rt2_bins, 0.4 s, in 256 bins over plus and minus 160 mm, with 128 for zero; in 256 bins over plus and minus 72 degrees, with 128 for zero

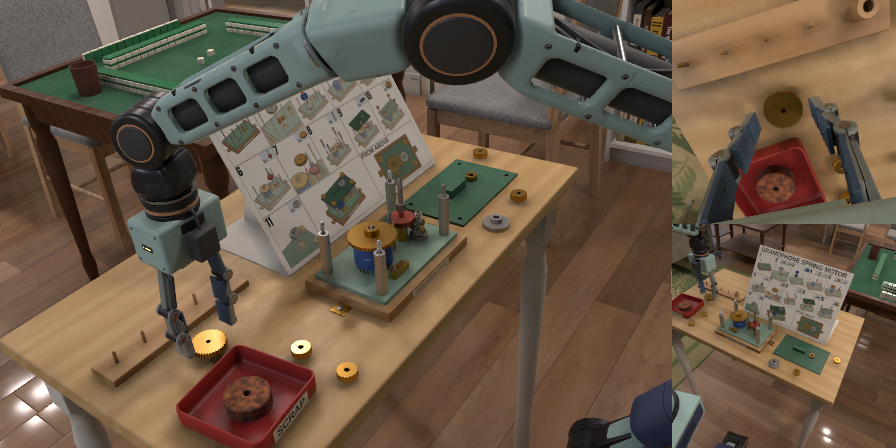R 652 148 47, 0 -1 -100, -27 -96 1, 62. Camera 189 698 611, 36 -77 -53, -92 -37 -10

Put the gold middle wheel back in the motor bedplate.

0 129 128 121 128 128 128 140
